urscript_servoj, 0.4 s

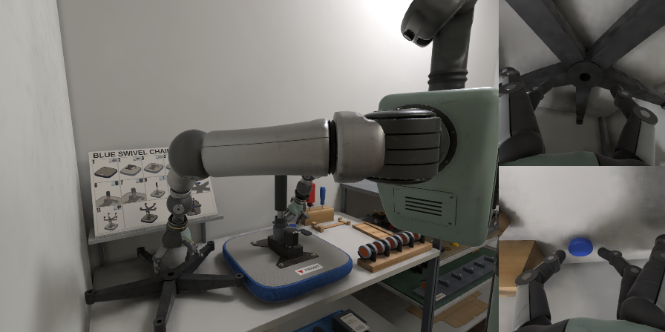R joints 77 35 -112 48 -42 -3 38, 732 -420 28, 38 -12 -92, 31 95 0, 50, tips 0 -35 145, 23 103 129, 0 33 147, -23 102 129. L joints 88 32 -113 65 -53 -1 35, 712 283 100, 29 -1 -96, 1 100 0, 91, tips 0 55 145, 23 -96 135, 0 -54 147, -23 -102 129. Torso joints 629. Base. Camera -57 690 568, 69 -70 -17, -71 -70 -2
servoj([1.3524, 0.6047, -1.9613, 0.8403, -0.7318, -0.0572, 0.6589]) # right
rq_move(153) # right
set_thumb([0.000, -0.035, 0.145]) # right
set_index([0.023, 0.103, 0.129]) # right
set_middle([0.000, 0.033, 0.147]) # right
set_ring([-0.023, 0.102, 0.129]) # right
servoj([1.5429, 0.5633, -1.9747, 1.1386, -0.9309, -0.0183, 0.6163]) # left
rq_move(71) # left
set_thumb([0.000, 0.055, 0.145]) # left
set_index([0.023, -0.096, 0.135]) # left
set_middle([0.000, -0.054, 0.147]) # left
set_ring([-0.023, -0.102, 0.129]) # left
set_torso([0.629])
set_base([0.000, 0.000, 0.0000])

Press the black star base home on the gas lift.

servoj([1.3319, 0.5898, -1.9607, 0.8113, -0.7161, -0.0513, 0.6528]) # right
set_index([0.023, 0.102, 0.129]) # right
set_ring([-0.023, 0.103, 0.129]) # right
rq_move(70) # left
set_thumb([0.000, 0.056, 0.145]) # left
set_index([0.023, -0.100, 0.131]) # left
set_ring([-0.023, -0.103, 0.129]) # left
